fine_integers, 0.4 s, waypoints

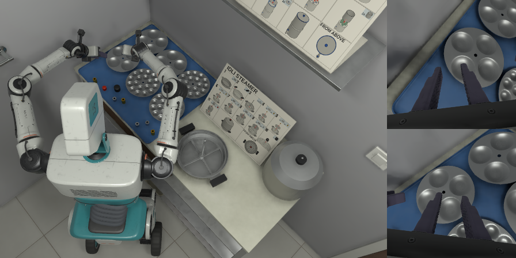R 727 -33 958, 55 31 -78, 8 -95 -32, 38. L 724 126 930, 52 -29 -80, -9 -95 29, 38. Base. Camera -450 -299 2394, 47 -4 -88, 3 -100 6
72744,-3307,95806,-26848,231,-8303,3791,72424,12581,93024,27214,-63,7807,3765,0,0,0

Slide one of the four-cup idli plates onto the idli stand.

77767,-5166,91916,-26757,1570,-8501,3791,77843,10392,91750,26766,1366,8442,3765,-1,-3,0
